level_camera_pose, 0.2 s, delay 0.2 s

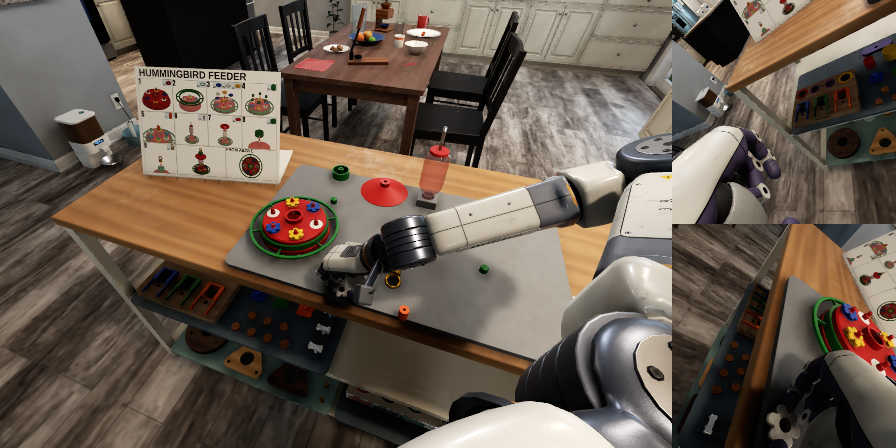R 8 537 368, -2 100 2, -84 -2 54, 16, tips 16 22 106, 18 62 108, 6 44 69, -10 40 62, -21 39 56. L -503 471 70, -1 100 9, 14 9 -99, 23, tips 17 -20 106, 16 -73 108, 6 -44 74, -10 -40 66, -21 -39 59. Base. Head -33 44. Camera 547, 0 69 72, 100 0 0
R502634342498600502416498554016t500500500i500500500m500500500r500500500l500500500 L374618267499600509514509401023t500500500i500500500m500500500r500500500l500500500 B500500500 E500500

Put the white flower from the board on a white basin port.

R498628347498600502423497563001t501502500i501496499m500500495r500500497l500501497 L374618268499600509514509401023
